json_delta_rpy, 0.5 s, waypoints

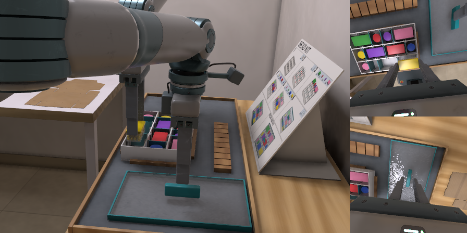R 589 -141 863, 0 0 -100, 6 -100 0, 32. L 449 40 881, 0 0 -100, 5 -100 0, 69. Camera 658 -803 1228, -13 93 -35, 99 15 4

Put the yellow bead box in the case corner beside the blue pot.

{"right": {"position": {"x": 0.1, "y": 0.0, "z": 0.0}}, "left": {"position": {"x": 0.6, "y": 1.6, "z": -0.8}, "grip": 0.46}}
